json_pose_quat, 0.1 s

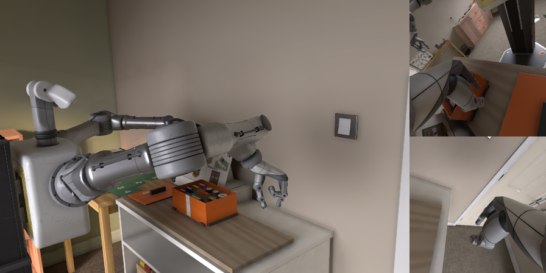R 549 -479 235, 0 0 -100, 87 -49 0, 16, tips 15 28 134, 16 74 135, 7 47 81, -11 44 71. L 619 180 136, 2 -1 -100, 55 83 0, 12, tips 15 -30 134, 16 -70 135, 7 -47 80, -11 -43 71. Base. Camera -212 -1167 665, 59 78 -21, 79 -61 -4
{"right": {"position": [0.549, -0.479, 0.235], "rotation": [0.000, -0.862, -0.507, 0.002], "gripper": 0.016, "thumb": [0.015, 0.028, 0.134], "index": [0.016, 0.074, 0.135], "middle": [0.007, 0.047, 0.081], "ring": [-0.011, 0.044, 0.071]}, "left": {"position": [0.619, 0.180, 0.136], "rotation": [0.014, 0.288, 0.957, -0.002], "gripper": 0.012, "thumb": [0.015, -0.030, 0.134], "index": [0.016, -0.070, 0.135], "middle": [0.007, -0.047, 0.080], "ring": [-0.011, -0.043, 0.071]}, "base": [0.000, 0.000, 0.000]}

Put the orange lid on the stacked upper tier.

{"right": {"gripper": 0.017, "middle": [0.006, 0.047, 0.081], "ring": [-0.011, 0.043, 0.072]}, "left": {"position": [0.611, 0.230, 0.124], "rotation": [0.010, 0.170, 0.985, -0.003], "thumb": [0.015, -0.031, 0.134], "index": [0.016, -0.069, 0.135], "middle": [0.006, -0.048, 0.080], "ring": [-0.011, -0.043, 0.072]}}
